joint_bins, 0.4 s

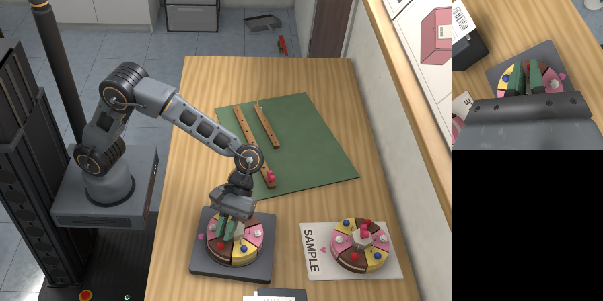R joints 21 20 95 -48 73 -71, 439 -292 106, -27 -66 -70, -92 39 0, 12. Torso joints 283. Base. Camera 467 -886 1002, -3 70 -72, 100 4 0

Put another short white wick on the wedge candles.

111 113 138 130 128 120 32 128 128 128 128
